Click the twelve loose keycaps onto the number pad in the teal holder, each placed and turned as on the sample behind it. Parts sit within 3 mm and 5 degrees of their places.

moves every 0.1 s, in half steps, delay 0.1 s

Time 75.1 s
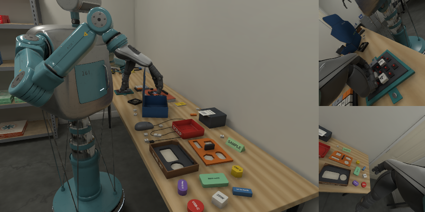C522 R487550411503600500599497487096t515488623i521606624m504606625e408549401 L433635672502600497460503591000t518460604i520449605m507457571e408566635

Lm500500497
hold
L496520500m500500497
L496506500
L498488499t500496499m500500498
L512472498500498500500t500500499i499501500m500500501
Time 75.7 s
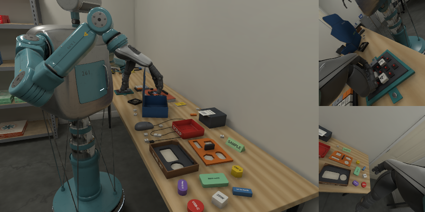C522 R487550411503600500599497487096t515488623i521606624m504606625e408549401 L433635672501600497459503591000t518460605i520449607m507457566e406566634

L525462497t500507500i499492500m500500505
L520476499t500511501i498485501m500500506
L508492501t500511502i498486501m500500502
Lt500506501m499500504
hold
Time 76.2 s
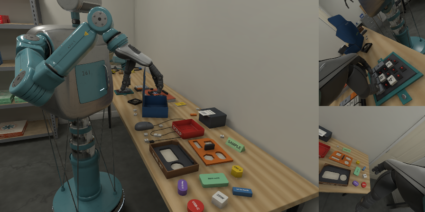C522 R487550412503600500599497487096t515488623i521606624m504606625e408549401 L436629672501600497459503591010t518471607i518435608m507457571e405565634

hold
Le494482508
Le491466516
Le492458518
Le495458517
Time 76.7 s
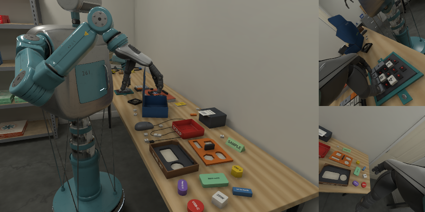C522 R487550411503600500599497487096t515488623i521606624m504606625e408549401 L436629672501600497459503591012t518472607i517434608m506457574e403559637

Le499458517
Le504460517
hold
hold
hold
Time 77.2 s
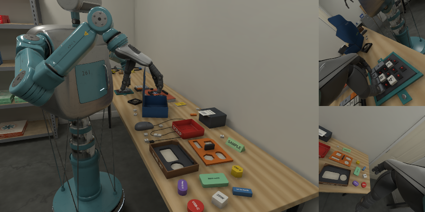C522 R487550411503600500599497487096t515488623i521606624m504606625e408549401 L436629672501600497459503591012t518472607i517434608m506457574e403552640

L552484494498498499500e513510501
L603470486498494499500e523528497
L628470479500492500500e535542495
L625478474500490500500e545546495
L625482469500490500500e552538495
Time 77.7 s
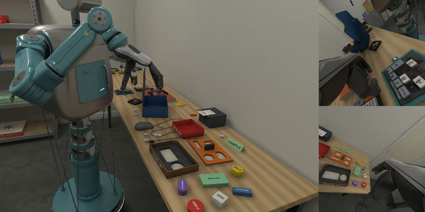C522 R487550411503600500599497487096t515488623i521606624m504606625e408549401 L457624668501600497455504589012t518472607i517434608m506457574e411560639

L626486463501490498500e551522502
L623490458501488498500
L621492453500488500500
L619492447500488500500
L617494442501488498500
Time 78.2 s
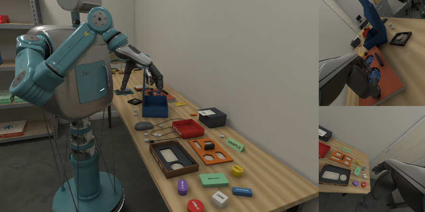C522 R487550411503600500599497487096t515488623i521606624m504606625e408549401 L490621658502600497446503584012t518472607i517434608m506457574e426564640

L614496439501488498500
L612498434498488499500e563502494
L610500428498488499500e564498492
L607500425501488498500
L604502422501488498500
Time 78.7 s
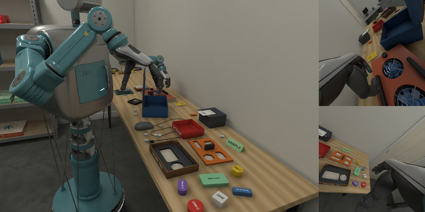C522 R487550411503600500599497487096t515488623i521606624m504606625e408549401 L521620640502600497437503577012t518472607i517434608m506457574e443565638

L602504416499488497500
L597506412498488499500
L594506409500488500500
L589508405501488498500
L586510401499490497500
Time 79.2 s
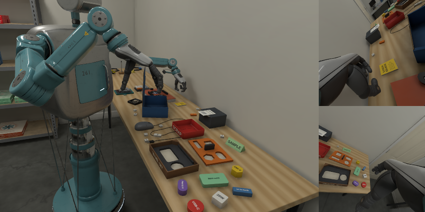C522 R487550411503600500599497487096t515488623i521606624m504606625e408549401 L547621617502600498428503570012t518472607i517434608m506457574e463565630

L581516397498490499500
L576520395498490499500
L567524400501492498500
L556526413501496498500
L536526439500498500500
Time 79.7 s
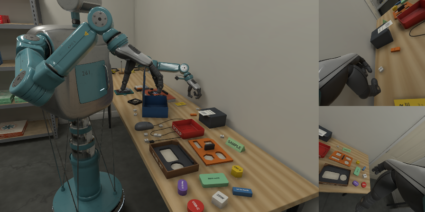C522 R487550411503600500599497487096t515488623i521606624m504606625e408549401 L568626591503600498423503563012t518472607i517434608m506457574e480570611

L516524466500498500500
L505516487
L502508496
hold
hold
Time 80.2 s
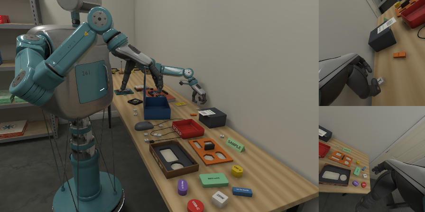C522 R487550411503600500599497487096t515488623i521606624m504606625e408549401 L571630585503600498422503563012t518472607i517434608m506457574e483571606

hold
L497514503
L495530507
L497536503
L500534500
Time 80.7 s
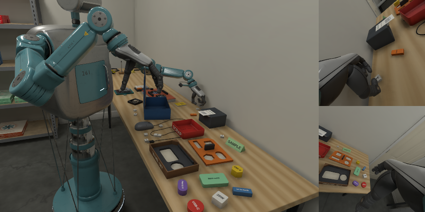C522 R487550411503600500599497487096t515488623i521606624m504606625e408549401 L571635585503600498422503563012t518472607i517434608m506457574e483572604

L500526500
L500518500
L500508500
Lt500497500i500503500
L500502500t500495500i501505500
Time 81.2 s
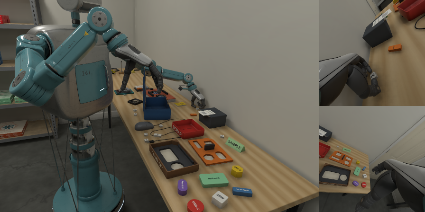C522 R487550411503600500599497487096t515488623i521606624m504606625e408549401 L571639585503600498422503563011t518471607i517434608m506457574e484573601

hold
L500502500i501505500
Li500505500
Lt500502499i500501499
Lt500499498i500503498m500500498
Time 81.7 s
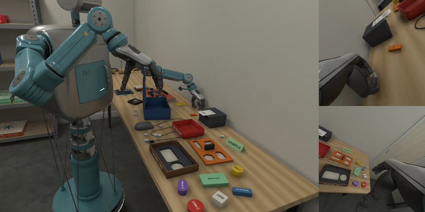C522 R487550411503600500599497487096t515488623i521606624m504606625e408549401 L571639585503600498422503563006t518469607i518439608m506457574e484573601

Li500502498m501500497
Lt500496499i500503499m501500497
L500500500i501505498m500500497
L500496500t500496498m500500497
L500486500t500495498i501506498m500500497
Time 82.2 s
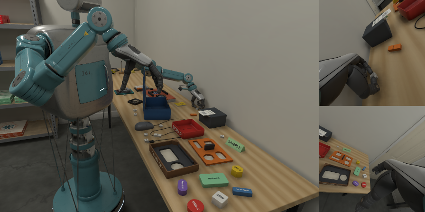C522 R487550411503600500599497487096t515488623i521606624m504606625e408549401 L571639585503600498422503563005t518468606i518439608m506457569e484573602

L499472502
L492444503t500494497i501507497m500500497
L480412507500504500500
L459394516498506499500m500500497
L436396523498508499500e446456599
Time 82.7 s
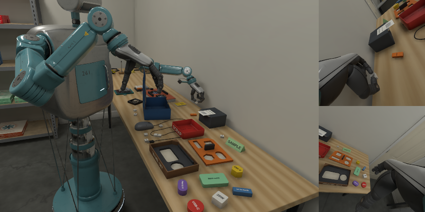C522 R487550411503600500599497487096t515488623i521606624m504606625e408549401 L566621587503600498423504564005t518468607i518439608m507457565e477570615

L417412528499508502500e434450598
L405430530499510502500m500499498e424474575
L399446536499510502500e413510548
L390460546499510502500e403526536
L385472554499510502500
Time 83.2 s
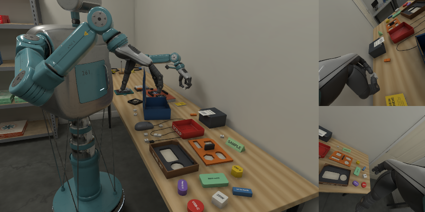C522 R487550411503600500599497487096t515488623i521606624m504606625e408549401 L538603597503600498430504571006t518468607i518439608m507456563e456566633

L381482559499510502500
L380490561499510502500
L382498561499512502500
L382504561499512502500
L383510564501512503500
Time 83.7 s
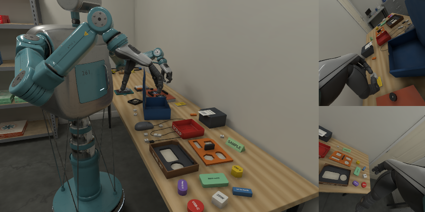C522 R487550411503600500599497487096t515488623i521606624m504606625e408549401 L510601611503600497437505577006t518468607i518439608m507456563e427573634

L382514566501512503500
L384518567499512502500
L387520570499512502500
L389522571499512502500
L388526573499512502500
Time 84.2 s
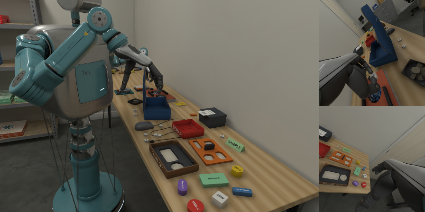C522 R487550411503600500599497487096t515488623i521606624m504606625e408549401 L476605630503600497447504584006t518468607i518439608m507456563e403573629

L390530573500510500500
L391530574500510500500
L393532575499510502500
L396534578499510502500
L398538579500510500500e478470506
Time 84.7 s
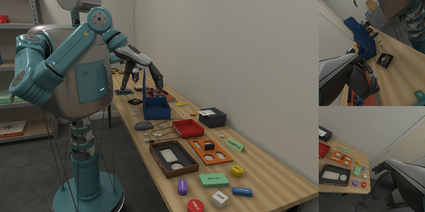C522 R487550411503600500599497487096t515488623i521606624m504606625e408549401 L451613648502600496454504589006t518468607i518439608m507456563e391568626

L398540579502510501500e489468515
L400544580501508503500
L408546577501506503500
L419550570502506501500
L435548558502506501500
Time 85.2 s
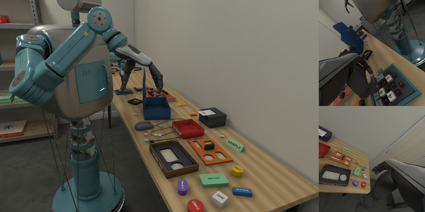C522 R487550411503600500599497487096t515488623i521606624m504606625e408549401 L426624668502600496461504592006t518468607i518439608m507456563e394562631

L460540535
L480528518
L491518505
L497508501
hold
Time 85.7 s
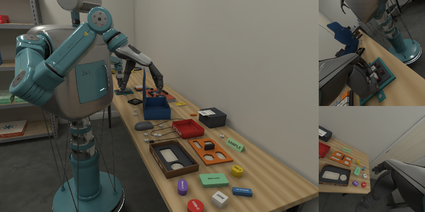C522 R487550411503600500599497487096t515488623i521606624m504606625e408549401 L420630673502600497462504592006t518468607i518439608m507456563e400562634

hold
L500506500499500502500
L498512499498498504500
L498516499498498504500
L498514499
L500510500
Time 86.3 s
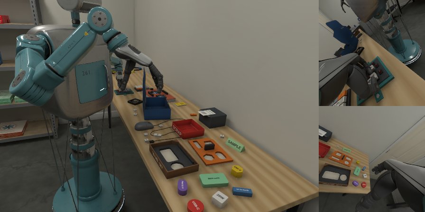C522 R487550411503600500599497487096t515488623i521606624m504606625e408549401 L420633673500600496461504592006t518468607i518439608m507456563e402563635

L502508501t500496498i501505497m500499500
L500506500t500499499i500502499m500499500
L500506500t500501500i500499500m500501500
Lt500502500m500501500
L500500500t500503500i500498500
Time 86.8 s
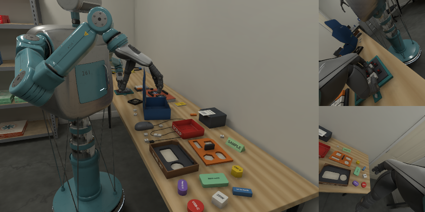C522 R487550411503600500599497487096t515488623i521606624m504606625e408549401 L420635673500600496461504592007t518469606i518439608m507456563e403563635

L500492500t500503500i500497500
L500486500t500498500i500501500m500500512
L501488503501500498500t500497499i500503499m500500511
L503496503502500496500t500498500i500502500
Lt500499499i500501499
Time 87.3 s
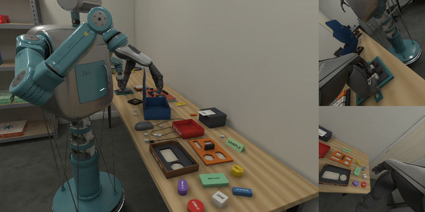C522 R487550411503600500599497487096t515488623i521606624m504606625e408549401 L421633673501600496461504592006t518469606i518439608m507456573e402563635

Lt500497499i500503499m500500499
Lt500499500i500499500m500500501
hold
Lt500499501i500502501
L502502501t500496500i501504500
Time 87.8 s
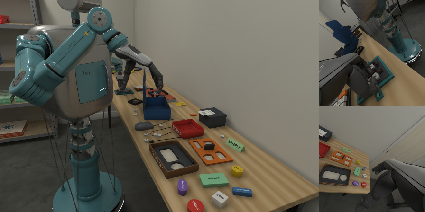C522 R487550411503600500599497487096t515488623i521606624m504606625e408549401 L421633673501600497461504592005t518467606i518438608m507456574e402563635

Li501505500
L502504501501500498500t500496500i501505500
L500504500i500505500
L500504500i500505500
L500504500t500498500
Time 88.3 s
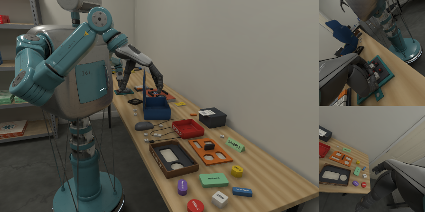C522 R487550411503600500599497487096t515488623i521606624m504606625e408549401 L421633673502600497461504592000t518463606i519446608m507456574e403563635

L500508500t500497500
L500512500t500496500
L500516500t500496500
L500520500t500500499i500501500
L500524500t500498499i500503499m500500498
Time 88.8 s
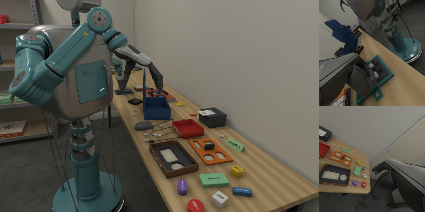C522 R487550411503600500599497487096t515488623i521606624m504606625e408549401 L421634673502600497461504592000t518459606i519448607m507456574e404563635

L500526500t501496498i501505498m500500497
Li501505499m500500497
Lm500500497
Lm500500497
Lm500500497
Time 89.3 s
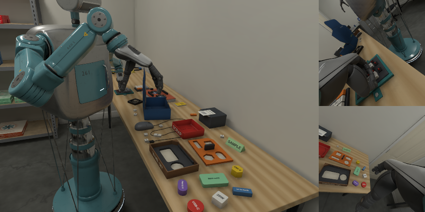C522 R487550411503600500599497487096t515488623i521606624m504606625e408549401 L421635673502600497461504592000t518460604i520449605m507456570e405564636

L497520501
L497506501m500500497
L497490501
L498488499m500500497
Lm500500497e496508494
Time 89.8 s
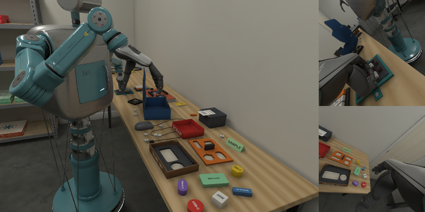C522 R487550412503600500599497487096t515488623i521606624m504606625e408549401 L421634673502600497461504592000t518460606i520450607m507456566e402563635

L501494498
L504480500500498500500t500501500i500498500m500500501e493506497
L512456503499496502500t498511502i498485501m500500506e483494493
L541430500500492500500t497519502i498476501e482492497
L574412498500488500500t498519501i497479500m499500506
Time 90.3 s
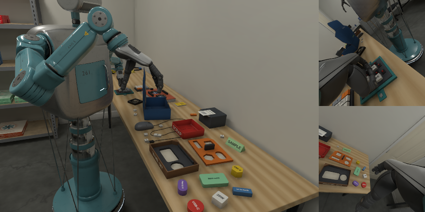C522 R487550412503600500599497487096t515488623i521606624m504606625e408549401 L423627673501600497459503591003t517466607i519440608m507456568e400564633

L598416493500484500500t499513500m499500506
L612428490498482499500t499506499
L619440484498482499500t500502499m500500502
L623448479498480499500
L624454471501478498500
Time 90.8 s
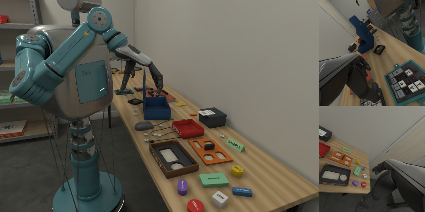C522 R487550411503600500599497487096t515488623i521606624m504606625e408549401 L451607671502600497446503584027t515482607i517424607m506456574e406564636

L625460465501476498500t501500500
L623466458498476499500
L623470453498476499500
L622474446501476498500
L618476439501474498500
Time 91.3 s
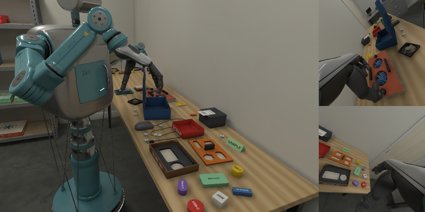C522 R487550411503600500599497487096t515488623i521606624m504606625e408549401 L485597660502600498429503571027t516482607i517424607m506456574e418567637

L614480433498474499500
L612486427498474499500
L609490419501474498500
L603492413501474498500
L597496406499474497500
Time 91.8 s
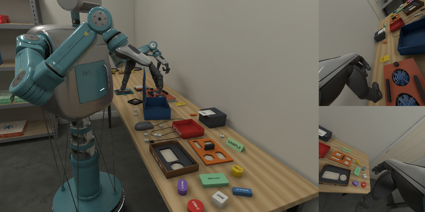C522 R487550411503600500599497487096t515488623i521606624m504606625e408549401 L515592641503600499415503552027t516482607i517424607m506456574e432568637

L593502400499474497500
L587506395500474500500
L582510391500474500500
L574516388501474498500
L569522386499476497500
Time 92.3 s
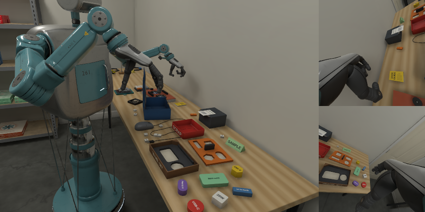C522 R487550411503600500599497487096t515488623i521606624m504606625e408549401 L541594610503600500404503528027t516482607i517424607m506456574e449565636

L561528384498478499500
L553534388500478500500e579484470
L545544391501478498500e573518448
L541554389499480497500e565556421
L537568390498480499500
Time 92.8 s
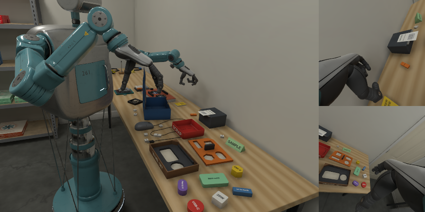C522 R487550411503600500599497487096t515488623i521606624m504606625e408549401 L553602583504600500401503510027t516482607i517424607m506456574e470566625

L531582394500482500500
L521592413500484500500
L511598437501488498500
L504584465501492498500
L500560485500496500500
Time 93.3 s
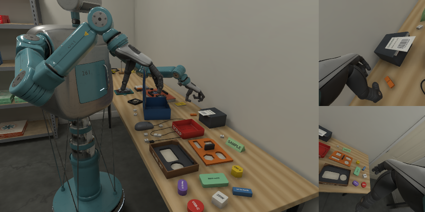C522 R487550411503600500599497487096t515488623i521606624m504606625e408549401 L560625560504600500400504495027t516482607i517424607m506456574e475581603

L499532497
L497516501
hold
hold
hold
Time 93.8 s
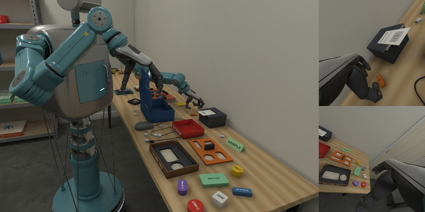C522 R487550411503600500599497487096t515488623i521606624m504606625e408549401 L560630560504600500400504494027t516482607i517424607m506456574e474583602

L497516501
L496530500
L496536500
L500532500
L500526500
